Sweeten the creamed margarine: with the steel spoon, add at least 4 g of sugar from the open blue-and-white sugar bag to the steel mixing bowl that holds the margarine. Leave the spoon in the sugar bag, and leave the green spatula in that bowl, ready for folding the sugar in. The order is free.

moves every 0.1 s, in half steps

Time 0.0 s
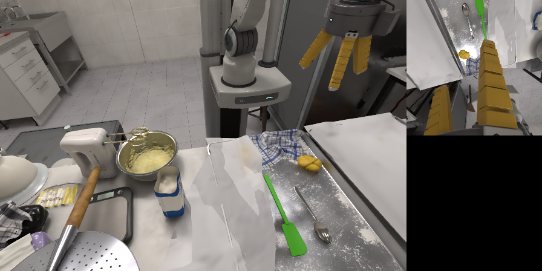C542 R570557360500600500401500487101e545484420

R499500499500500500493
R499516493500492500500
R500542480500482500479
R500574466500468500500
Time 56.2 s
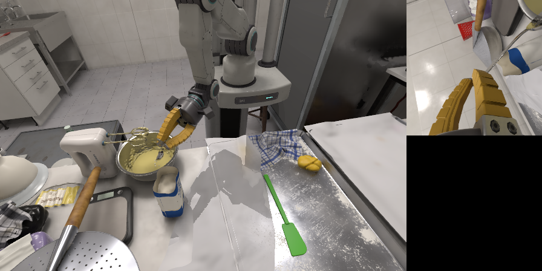C542 R466591346448518416518598510006e496514392

R458482520480516475500
R459484521480516475500
R459486524479516476500
R460488526479516476500
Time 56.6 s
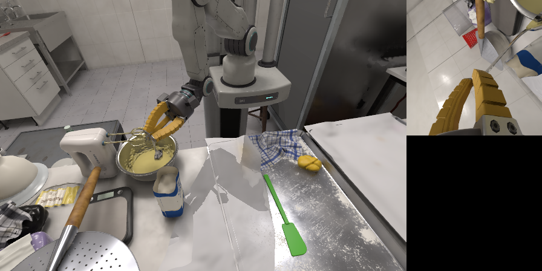C542 R458588351441516420536593492006e492512397

R460490528479516476500
R463492531477516477500
R466494534477516477500
R470496533480514480500
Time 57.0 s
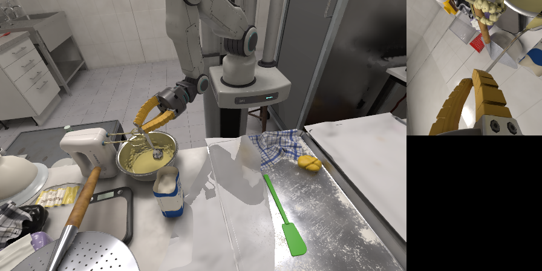C542 R450586358435514425550582472006e488511400

R476498527483512486500
R483500520486510489500
R489500514490506493500
R493500507496504496500
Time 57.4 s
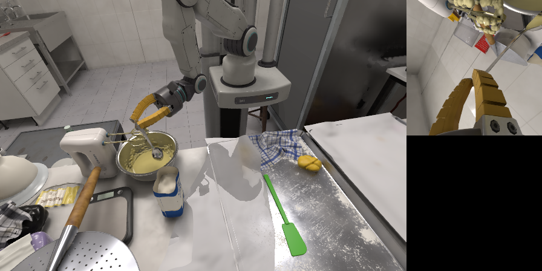C542 R447586362432512428554575462005e485512402

R497500503499502499500
hold
hold
hold
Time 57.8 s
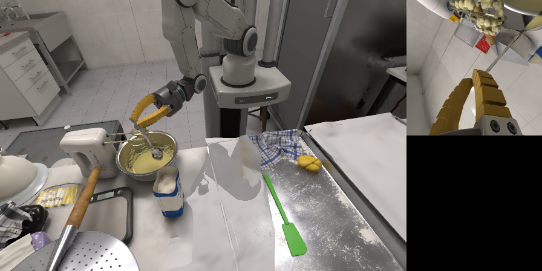C542 R447586362432512428554575462005e485512402

hold
hold
hold
R501500499
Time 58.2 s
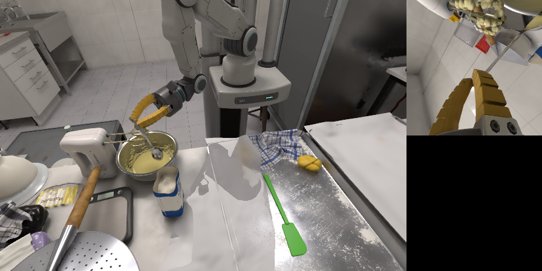C542 R447586362432512428554575462005e485512402

hold
hold
hold
R501500499
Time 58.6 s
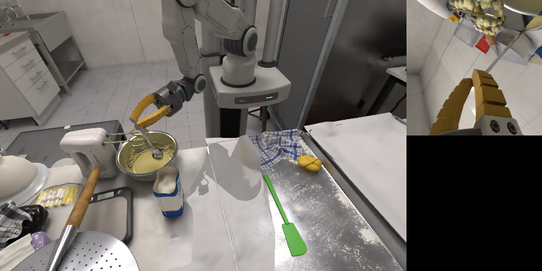C542 R447586362432512428554575462005e485512402

hold
hold
hold
hold
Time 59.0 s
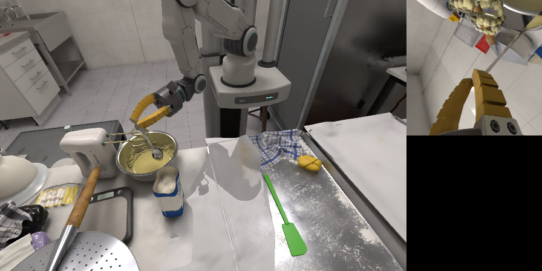C542 R447586362432512428554575462005e485512402

hold
hold
hold
hold
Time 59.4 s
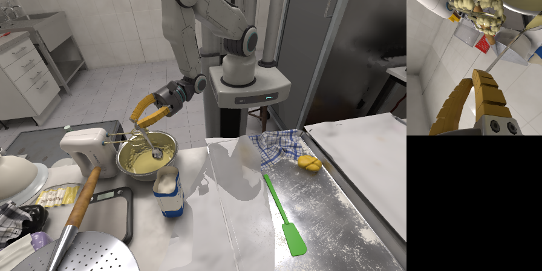C542 R447586362432512428554575462005e485512402

hold
hold
hold
hold
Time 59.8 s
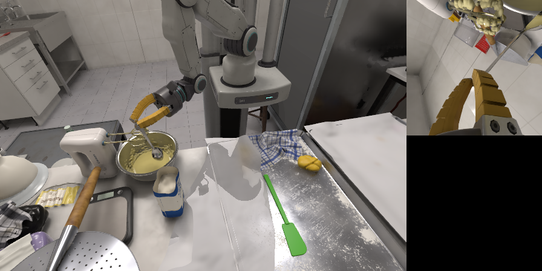C542 R447586362432512428554575462005e485512402

hold
hold
hold
hold
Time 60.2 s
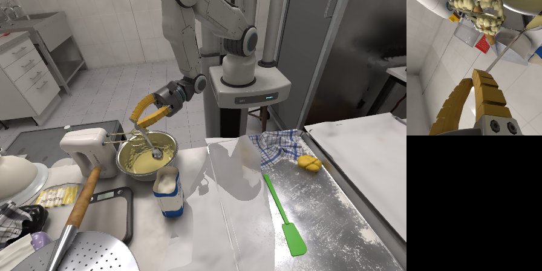C542 R447586362432512428554575462005e485512402

hold
hold
R508490489506496503500
R518478476511492508500
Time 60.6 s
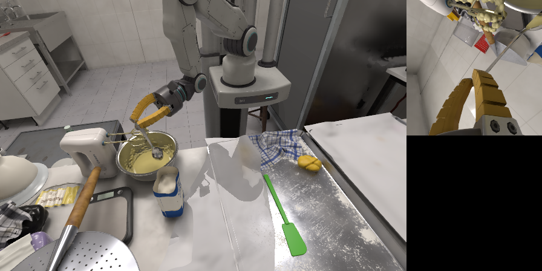C542 R448585360433513427553577465005e486511402

R530468465517486514500
R538466456520484520500
R545466452521482521500
R548468452521480521500
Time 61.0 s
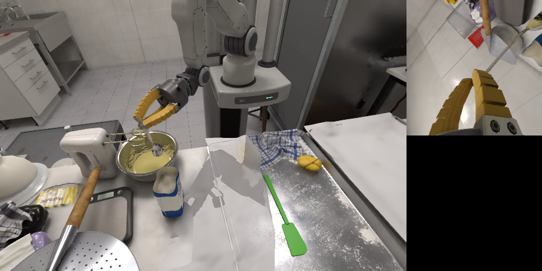C542 R456578351440515421545588483005e494503404

R551470452520480523500
R552476453518480524500
R552480453517480523500
R554482452517480523500
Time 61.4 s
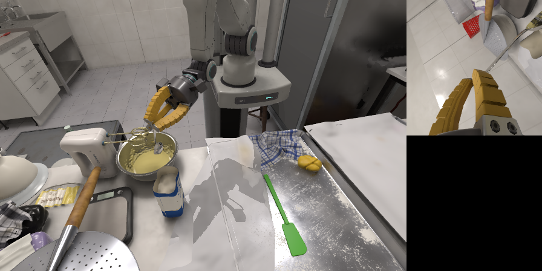C542 R466573342450517415530595501005e503498405

R558486445514478523500
R558490439511478520500
R549496431507482513500
R539502426501484504500
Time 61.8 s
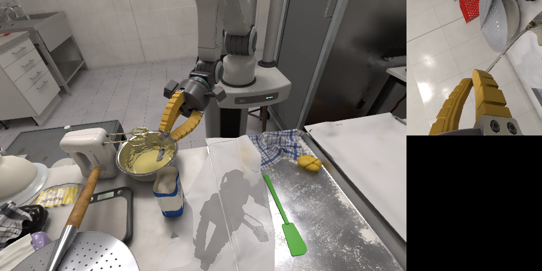C542 R476571330459517411517598511005e509497402

R523512438493492496500
R504518456487498487500
R484528482483504480500
R469536500482510476500
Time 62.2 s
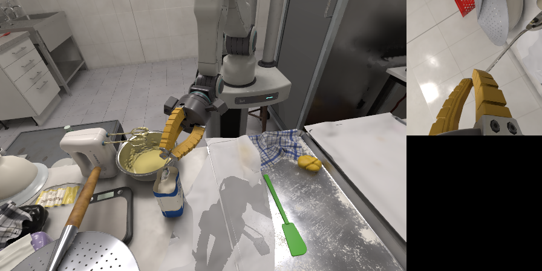C542 R476576321461512409527596501005e508503395

R469550506484510479500
R477562506487506484500
R486568506491504489500
R490568504496504493500
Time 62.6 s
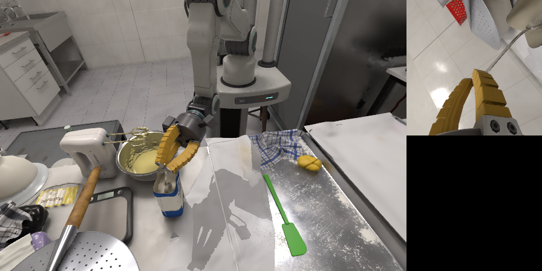C542 R472589322458509409538592492005e502516387

R492560506496502496500
R494550506496502496500
R497538503
R499530501
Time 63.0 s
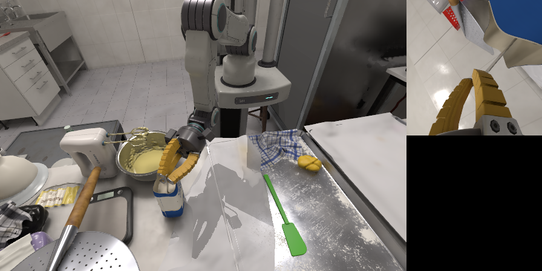C542 R471598322458508410540591490005e499527382

R500524500
R501522501503500500500
R504516501504498504500
R507514501507498510500
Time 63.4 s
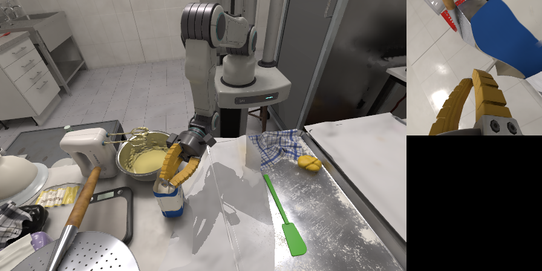C542 R471603323458509410539592491005e499531381

R507510501510498513500
R507510501513498513500
R507508501514498511500
R506510500514498511500
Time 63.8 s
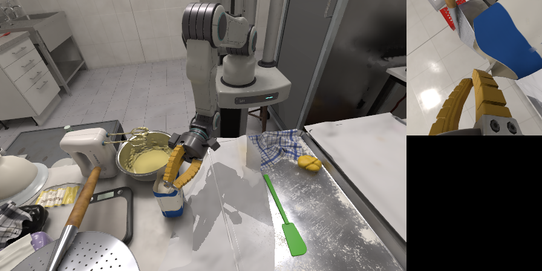C542 R473605323459514410529596501005e499531380

R504510499514496511500
R504510499517496511500
R507504499518496513500
R511498500516494513500
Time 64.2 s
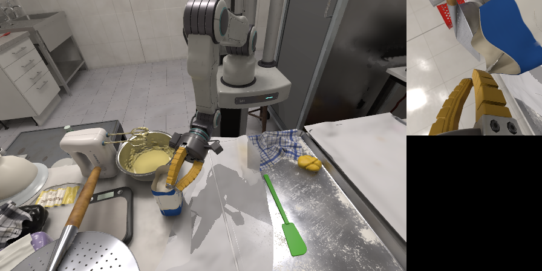C542 R474607323460521411520597513005e500529381

R516490499513494513500
R520484497510494513500
R521480496507492513500
R523478497506492514500
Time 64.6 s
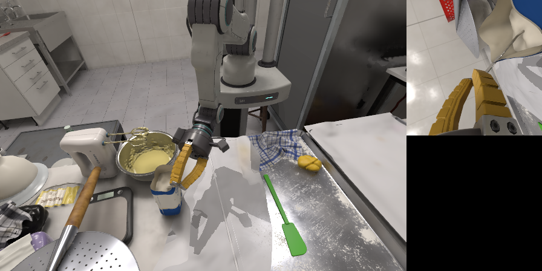C542 R478603322463523410510597520005e503524382

R527480499506490517500
R533480499506488520500
R537482500506486525500
R541484501506486528500
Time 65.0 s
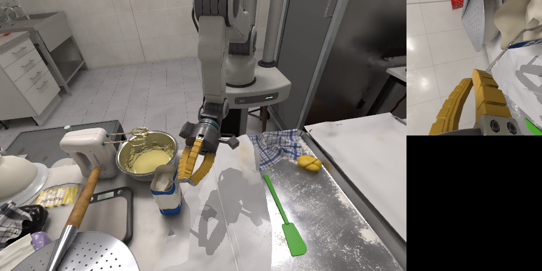C542 R485599322467521408492597525005e507520383

R542490503506486528500
R542492503504486530500
R541496504506486531500
R540502506506486531500
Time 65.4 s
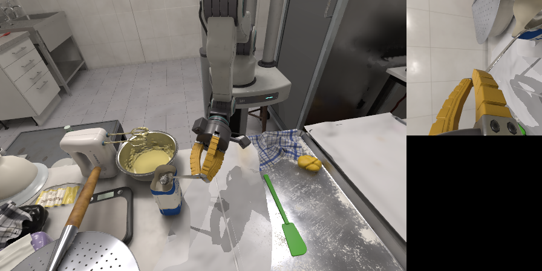C542 R494598323472518406468591527005e511520381

R535508507504488533500
R533510507504488533500
R527512507506488534500
R524516510507490533500
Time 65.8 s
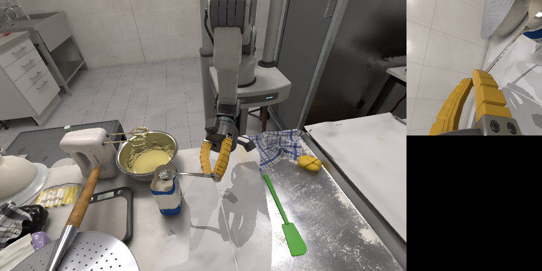C542 R501601325476516404445579527005e514524379

R518516510506492528500
R511512508504494524500
R508508506504496518500
R504506504504496513500
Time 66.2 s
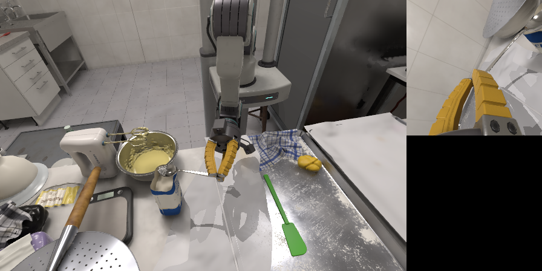C542 R503603326478516404432568527005e515527377

R503504503501498507500
hold
hold
hold
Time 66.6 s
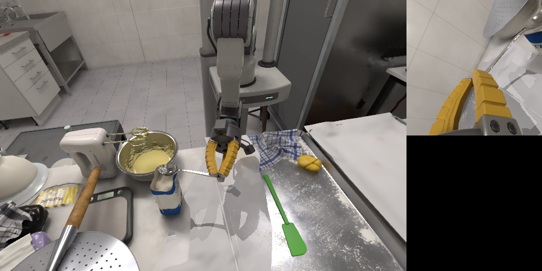C542 R504603327478515404430566527005e515528376

hold
hold
R497498500501500501500
hold
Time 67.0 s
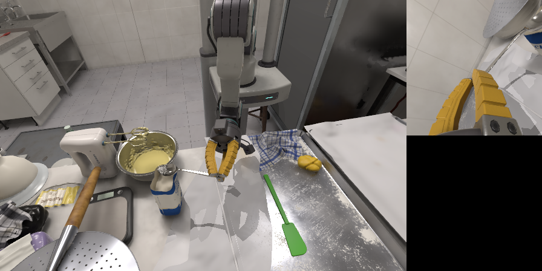C542 R503603326478516404430566527005e515528376

R499500501
hold
hold
hold
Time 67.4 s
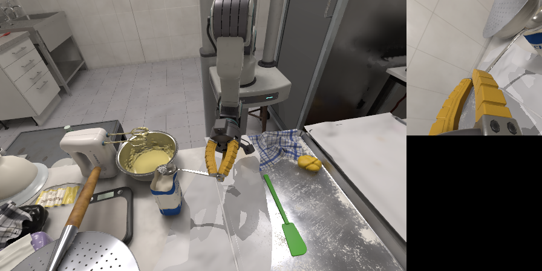C542 R503603327478516404430566527005e515528377

hold
hold
hold
hold
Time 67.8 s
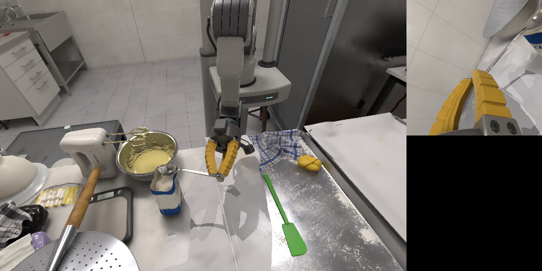C542 R503603327478516404430566527005e515528377

hold
hold
hold
hold
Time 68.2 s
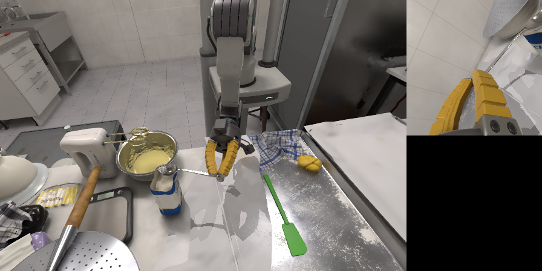C542 R503603327478516404430566527005e515528377

hold
hold
hold
hold
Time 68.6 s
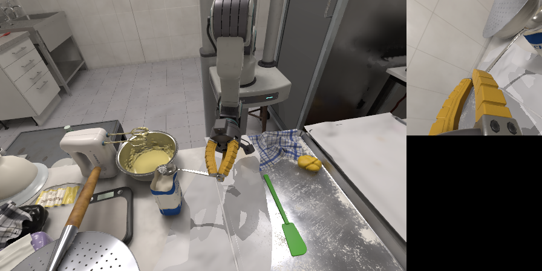C542 R503603327478516404430566527005e515528377

R496500504500500503500
R493502513500502506500
R490504521501502507500
R489506525501502507500
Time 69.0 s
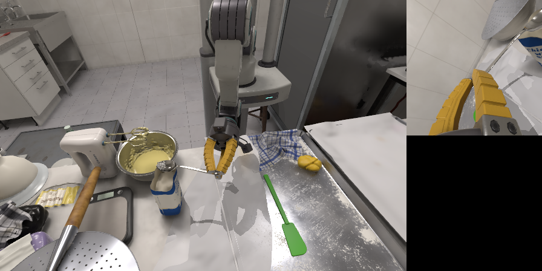C542 R502604330476516404428563528005e514529376

R489506531501504504500
R490506535503504503500
R490504535503504503500
R489504534503504500500
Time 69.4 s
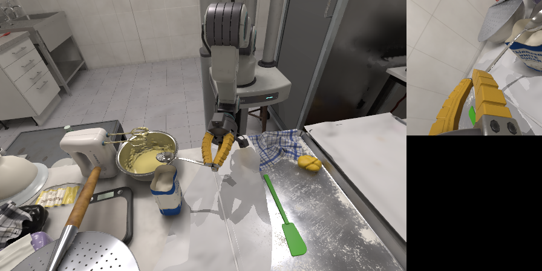C542 R500605337473517405427561531005e511531376

R483506531503506494500
R479506530501508490500
R476506524499510484500
R472504520496512479500
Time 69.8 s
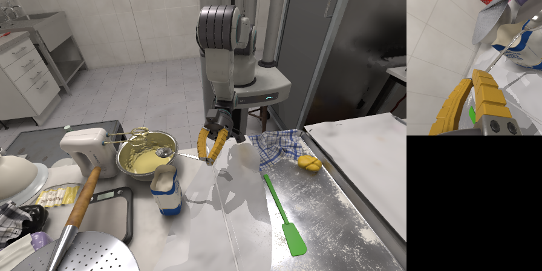C542 R496606343469520407436567536005e508532377

R470496510493514473500
R469488506490514470500
R467482501490514470500
R467480499490514470500
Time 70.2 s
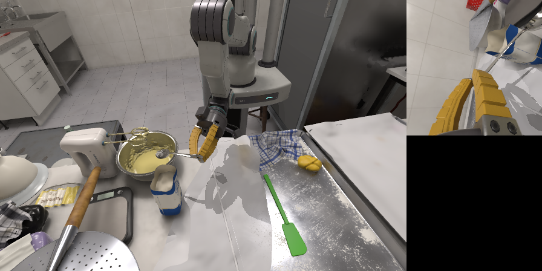C542 R489604344464521409456582536005e504529379

R466480497487514470500
R466478497487514470500
R462476499486516472500
R460478500486516472500
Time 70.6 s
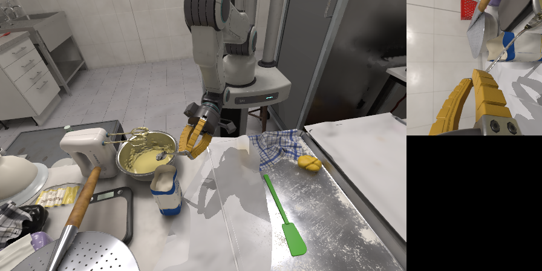C542 R482599343459520411479593531005e501522384

R459480501486516472500
R459478504486516472500
R456478507484516473500
R455476509483516475500
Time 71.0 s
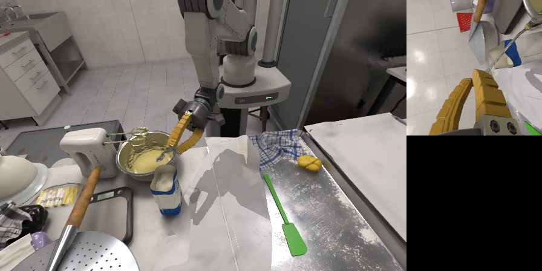C542 R473594344453519414502598521005e498517389

R455478511483518475500
R456478516483518475500
R456480518482518473500
R458482520480516475500
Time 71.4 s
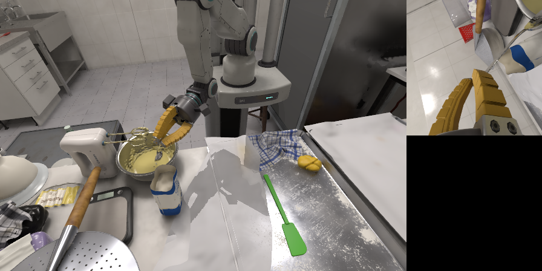C542 R464590348446518418524597505005e495513394

R459484521480516477500
R459486524480516477500
R460488526479516476500
R460490528479516476500
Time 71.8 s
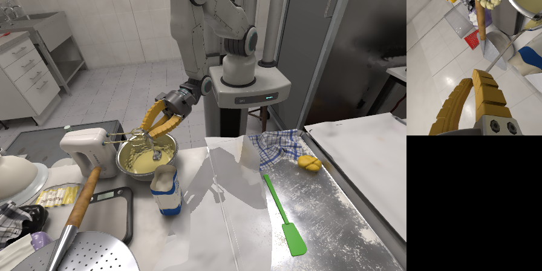C542 R456587353440515422540591487005e491511398

R463492531477516477500
R468494533477516477500
R472498531480514480500
R476498527482512484500
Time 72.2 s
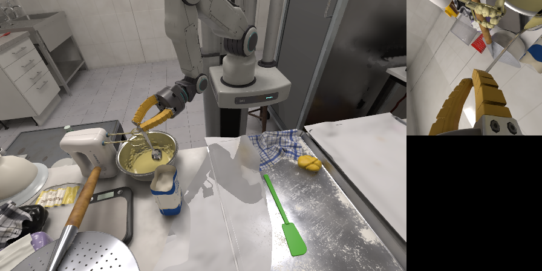C542 R449586359434513426551580469005e487511401

R482500521486510489500
R487500516492506492500
R493500507496504496500
hold
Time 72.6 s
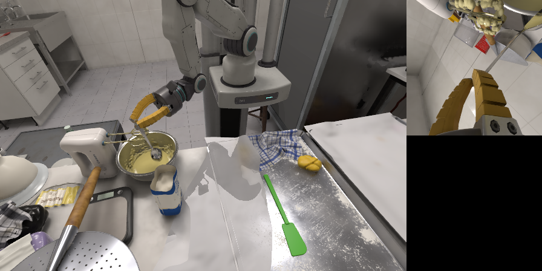C542 R447586362432512428554575462005e485512402

hold
hold
hold
hold
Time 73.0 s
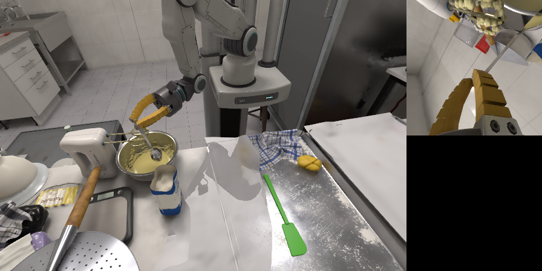C542 R447586362432512428554575462005e485512402

hold
hold
hold
hold
